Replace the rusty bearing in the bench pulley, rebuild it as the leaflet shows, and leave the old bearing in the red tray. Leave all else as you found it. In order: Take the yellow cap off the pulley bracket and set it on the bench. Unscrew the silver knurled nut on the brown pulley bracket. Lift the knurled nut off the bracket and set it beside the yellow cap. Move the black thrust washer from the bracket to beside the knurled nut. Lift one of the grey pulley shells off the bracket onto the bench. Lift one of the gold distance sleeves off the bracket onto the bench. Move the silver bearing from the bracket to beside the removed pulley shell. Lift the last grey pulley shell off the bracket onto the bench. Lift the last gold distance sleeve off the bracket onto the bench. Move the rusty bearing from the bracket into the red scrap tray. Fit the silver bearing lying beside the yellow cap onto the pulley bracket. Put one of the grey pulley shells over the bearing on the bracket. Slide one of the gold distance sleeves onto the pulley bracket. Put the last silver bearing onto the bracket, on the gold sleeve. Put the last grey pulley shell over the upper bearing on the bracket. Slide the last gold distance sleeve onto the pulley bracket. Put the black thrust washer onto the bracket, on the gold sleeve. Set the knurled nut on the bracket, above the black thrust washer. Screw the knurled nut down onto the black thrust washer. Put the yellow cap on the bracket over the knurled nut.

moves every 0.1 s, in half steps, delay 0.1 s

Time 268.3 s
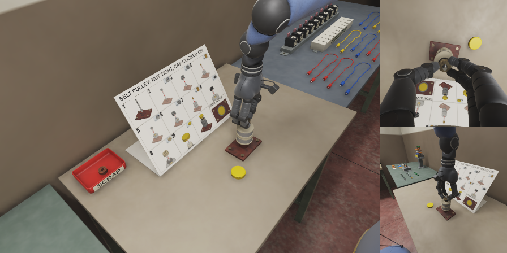C542 R539654419500600500435500424017t500479676i515519678m485519678e638542457

R502496496500542500500i500478491m500477490
R502498496500526500500
hold
Ri500479491
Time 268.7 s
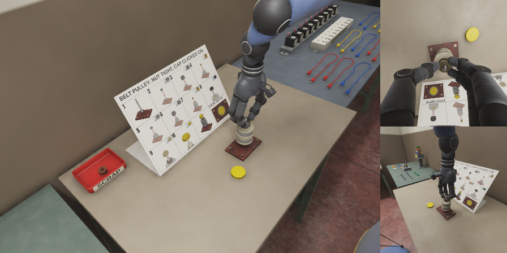C542 R540654418500600500418500442017t500479676i515518677m485520678e638543458

hold
R500496497501504499500
R500496497500518500500
R500498497500532500500
R500496497500540500500e503504503
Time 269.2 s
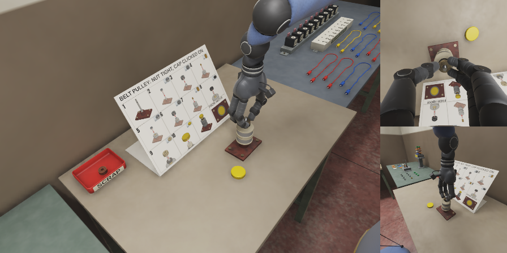C542 R540654418500600500416500446017t500479676i515517677m485520678e638543458

R499496499500538500500i500481492m500474489
R499498499500526500500
hold
R499496501
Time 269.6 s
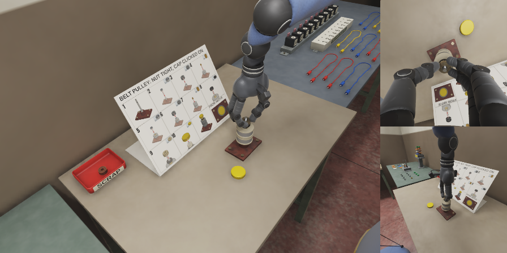C542 R540654418500600500406500466016t500479676i515515677m485521678e638544458

Ri500484493m500473488
Rt500522490i500488495m500479492
Rt500508497i500496498m500493498
R499494501t500499500i500501500m500501500
Rt500498500i500502500m500502500
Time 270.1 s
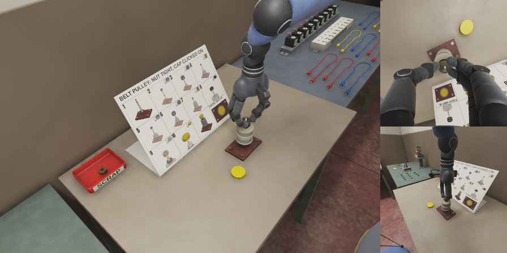C542 R540654418500600500406500467018t500479676i515516677m485522678e638544458

R499494501t500497500i500503500m500502500
R499492501t500496500i500503500m500503500
R500490500t500487500i500516500m500511500
R501480499t500483500i500524499m500515499
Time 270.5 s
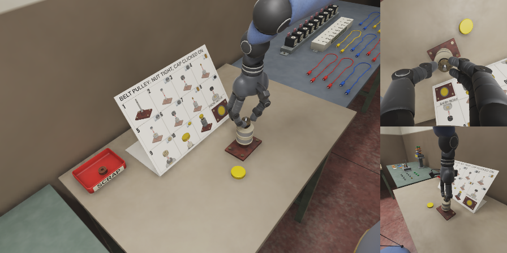C542 R539654418500600500405500467026t500474676i515521678m485526678e638544458

R502468496t500487500i500523499e512472484
R499456493500498500500i500510500m500507500e514450468
R498452486500496500500i500501500e511456471
R492460464501494499500i500497501
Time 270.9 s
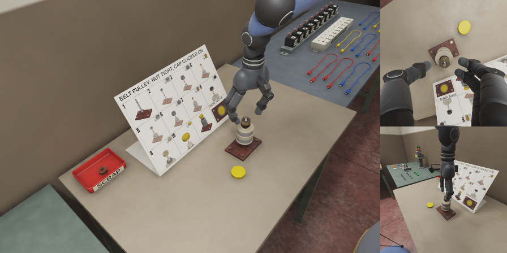C542 R539647418500600500406500467059t500460676i515542677m485539678e640537454

R485474441500492500500
R479498420500490500500e453482486
R476520408500488500500e437488487
R478544410500486500500e428500492
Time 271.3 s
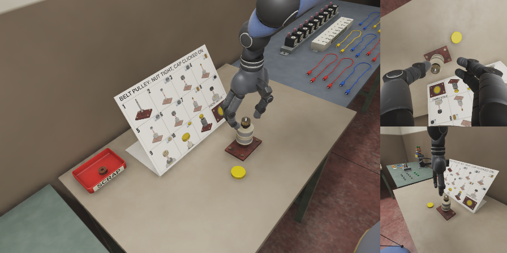C542 R536644405500600500408500461058t500460676i515540678m485540678e634531450

R480562421499486501500e428516501
R486578440499488501500e427530509
R489586456499490501500
R493584471497490500500e445562528
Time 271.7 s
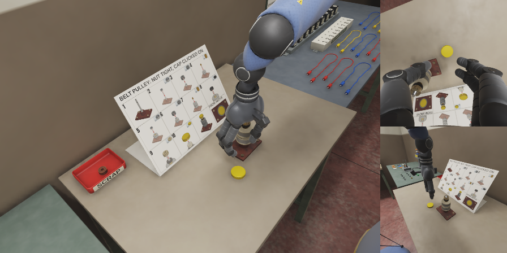C542 R532658391500600501412501453058t500460676i515540678m485540678e617532448

R497570484499492501500
R499544493499494501500
R502522496
R502510496
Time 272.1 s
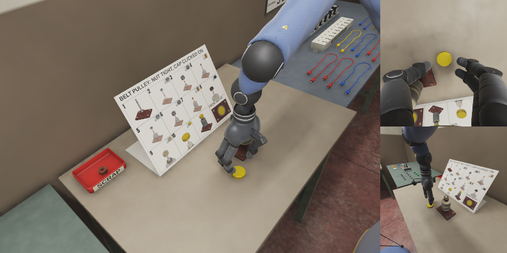C542 R531671388500600500415500448058t500460676i515540678m485540678e607541452

R500504497
hold
R500498497
hold
hold
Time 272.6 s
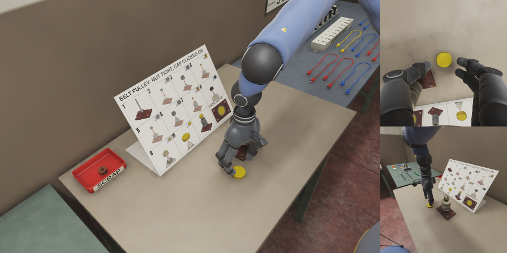C542 R531672388500600499415500448058t500460676i515540678m485540678e607543453

R500512497
R500528500
R500540500
R499540499
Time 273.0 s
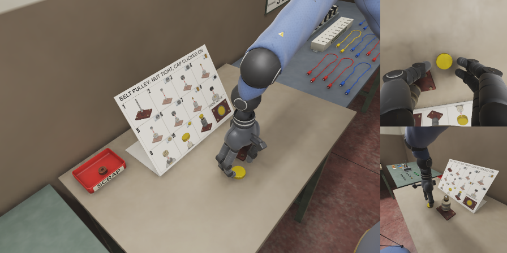C542 R531676388500600499415500448058t500460676i515540678m485540678e605545454

R500530497e487518506
R501516499t500503501i500496500m500495500
R501506499t500502500i500498500m500498500
R500504497t500505499i500496499m500496499
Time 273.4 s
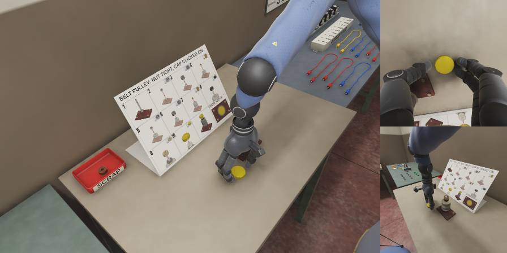C542 R531682388500600499415500448055t500461677i515538678m485538678e602548455

Rt500501500i500499500m500499500
R500498497t500503500i500497500m500497500
Rt500503500m500497500
Rt500504499i500496499m500496499
Rt500504499i500496499m500496499
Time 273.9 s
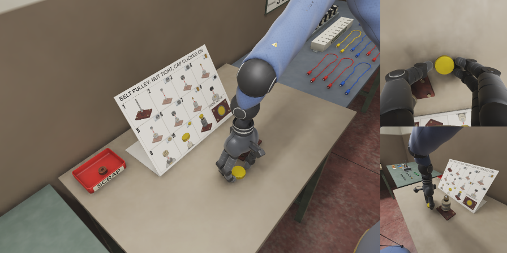C542 R531683388500600499415500448048t500464676i515535678m485534678e602549455

Rt500502500i500497500m500497500
Rt500503501i500497501m500496501
Rt500498501i500497501m500501501
Rt500499500i500500501m500501500
Rt500502499i500499499m500498499
Rt500505499i500498499m500496499
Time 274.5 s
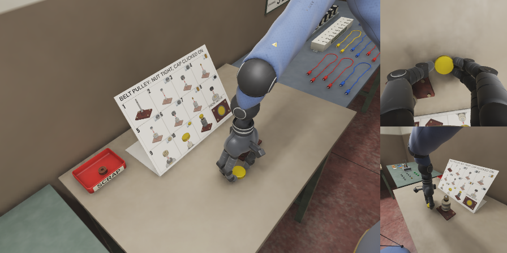C542 R531683388500600499415500448043t500466676i515531678m485532678e602549455

Rt500505499i500497499
hold
Rm500496499
hold
R500494497
R500478497
R501458499
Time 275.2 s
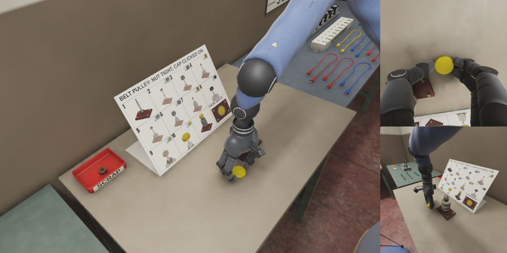C542 R531683388500600499415500448040t500468676i515530678m485531678e602549455

R501428501e540462491
R504406507e555450486
R506392516e566450483
R509394527e574460490
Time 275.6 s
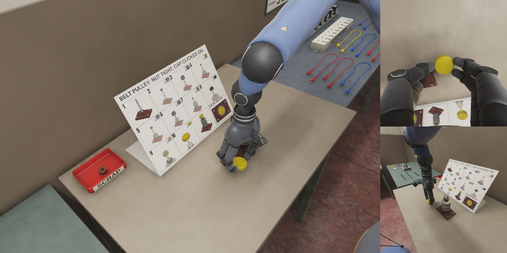C542 R531669389500600500415500448040t500468676i515530678m485530678e609541452

R512400543
R516410556501500499500
R520426573e578490502
R523444585e576500507
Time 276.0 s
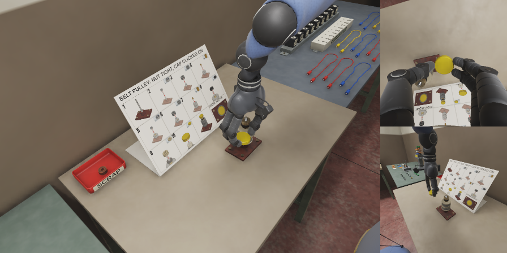C542 R534649398499600499415499448040t500468676i515530678m485530678e626534451

R523474585e563514513
R519498572e544522516
R512514546e523520514
R505518520
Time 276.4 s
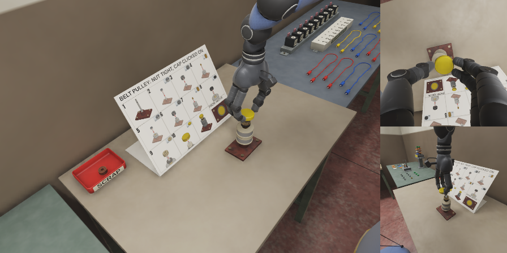C542 R539642415500600499415499448040t500468676i515530678m485530678e640535453

R501512504
R500504497
R500500497
hold
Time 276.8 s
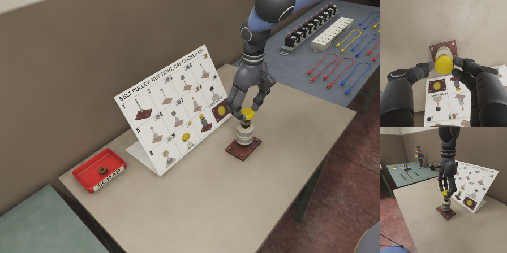C542 R539645418500600500415500448040t500468676i515530678m485530678e640537454

hold
hold
R499506496
R499512496
R500518497
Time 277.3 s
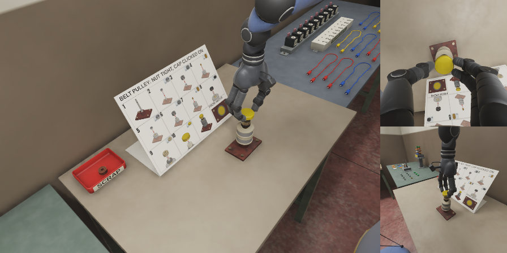C542 R539646418500600500415500448040t500468676i515530678m485530678e640537454

R500518497
R500516497
R500512497
R500510497
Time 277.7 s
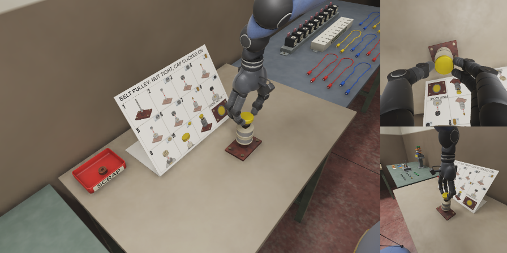C542 R539650418500600500415500448040t500468676i515530678m485530677e639539455

R500510497
hold
hold
hold
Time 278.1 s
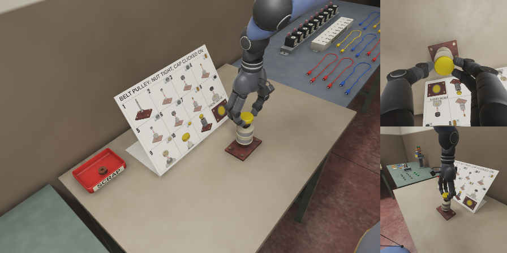C542 R539651418500600500415500448040t500468676i515530678m485530677e638540456

R502508496t500508499i500496500m500495500
R502514496t500517495i500488497m500488497
R500516497t500528490i500480494m500479494e500508506
R500516497t500531488i500477493m500476493e500508506
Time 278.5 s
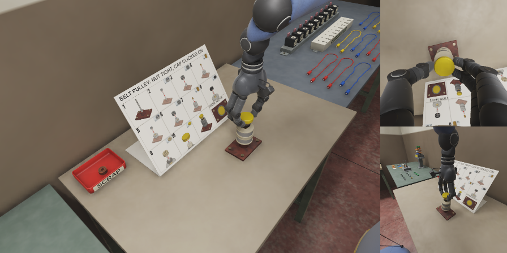C542 R539652418500600500415500448039t500469675i515530677m485530677e638541456

R500520497m500477493e498512507
R500524497i500478493e497514508
hold
hold
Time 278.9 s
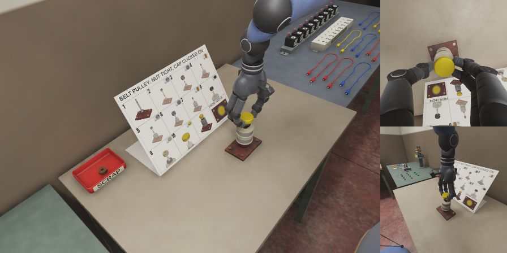C542 R539653418500600500415500448037t500469675i515529677m485529677e638540456

hold
R500512497
R502504496
R502500496
R502496496
R502494496
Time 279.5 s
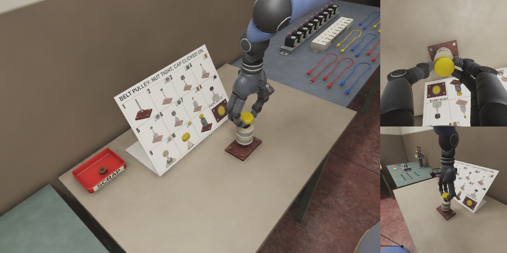C542 R539652418500600500415500448037t500469675i515529677m485529677e638540456

hold
R500494497
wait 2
Rt500516495i500488497m500488497
R499496496t500499500i500499500m500499500
Rt500498500i500501500m500501500
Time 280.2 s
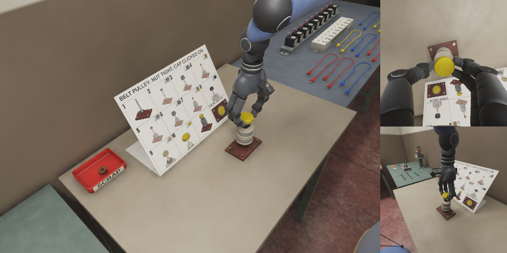C542 R539652418500600500415500448039t500468676i515530677m485530677e638540456

R500496497t500498500i500503500m500503500
R503494497t500498500i500504500m500504500
R502492496t500493500i500509500m500509500
R500480497t500483500i500517500m500517500
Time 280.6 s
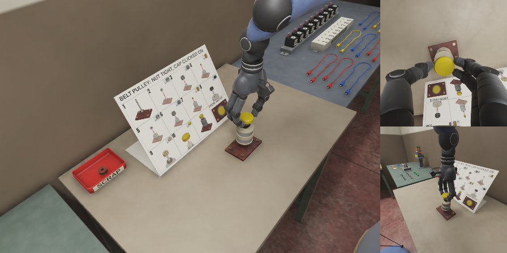C542 R539651418500600500415500448045t500465676i515533678m485533678e638540455

R502462496t500482500i500519500m500519500
R505440490e521476484
R509424481t500494500e527454470
R522420461e533450465
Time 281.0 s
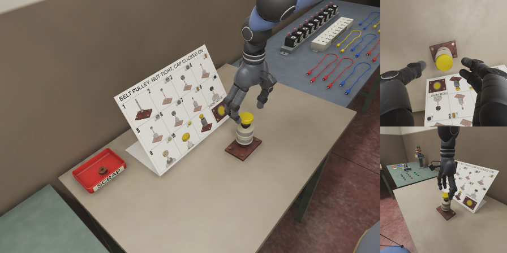C542 R540643417500600500415500448082t500447676i515551678m485551678e641537453

R531424445e536456468
R535440444t500499501e536462468
R531454451e531470475
R522472464e520486487
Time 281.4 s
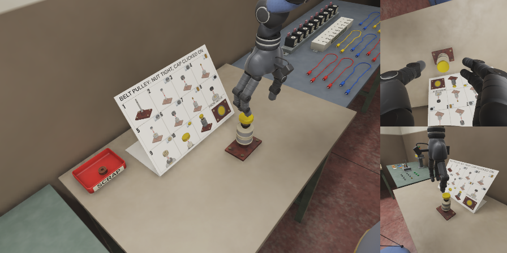C542 R546628407500600501415500448084t500446676i515553678m485553678e647526445

R511486479e511496498
R505494488
R503496492
R502496493
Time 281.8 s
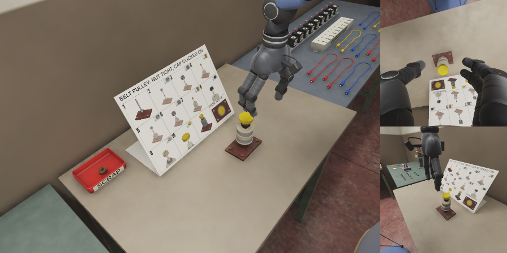C542 R548626404500600500415500448085t500446677i515553678m485553678e650523443

hold
hold
hold
hold
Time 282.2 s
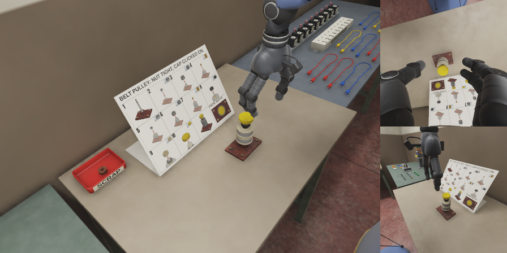C542 R548625403500600500415500448085t500446677i515553678m485553678e650523443

hold
hold
hold
hold
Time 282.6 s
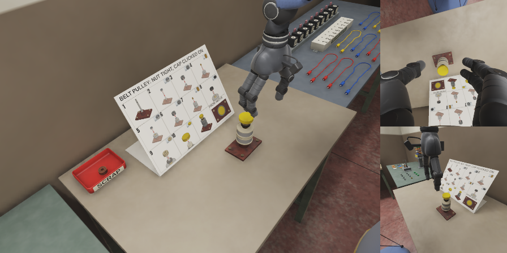C542 R548625403500600500415500448085t500446677i515553678m485553678e650523443

done
